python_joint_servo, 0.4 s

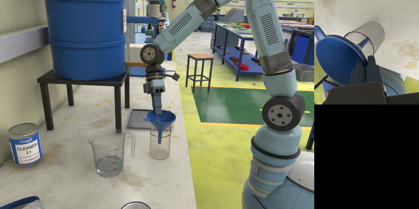R joints 35 20 30 119 15 55 -34, 649 -5 169, -13 38 -92, 29 -87 -40, 6. Camera 636 909 586, 2 -92 -39, -100 -3 3
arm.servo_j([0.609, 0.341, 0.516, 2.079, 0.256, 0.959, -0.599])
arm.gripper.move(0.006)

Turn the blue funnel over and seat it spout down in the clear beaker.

arm.servo_j([0.606, 0.345, 0.515, 2.078, 0.256, 0.956, -0.597])
arm.gripper.move(0.005)
